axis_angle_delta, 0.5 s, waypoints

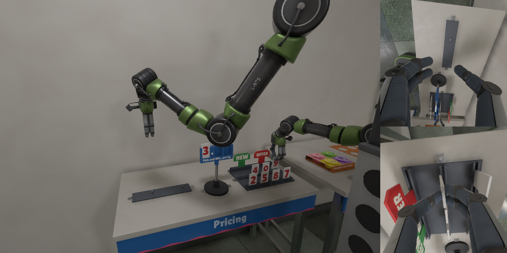R 505 -68 843, 1 0 -100, -100 -10 -1, 0, tips 0 -9 145, 12 8 147, -12 8 147. L 413 641 1090, 0 0 -100, 100 9 0, 38, tips 0 28 146, 12 -27 147, -12 -27 147. Base. Camera -411 597 1337, 95 -16 -27, -18 -98 -3

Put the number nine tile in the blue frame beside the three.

right position: -0.7 3.8 11.5; rotation: 0.25 0.97 -0.07 0.5; gripper: 0.0; thumb: 0.0 1.2 -0.5; index: 0.0 -1.1 -0.4; middle: 0.0 -1.1 -0.4
left position: 0.0 0.0 0.0; gripper: 3.8; thumb: 0.0 0.0 0.0; index: 0.0 -0.1 0.0; middle: 0.0 0.0 0.0
base: 0.0 0.0 0.0
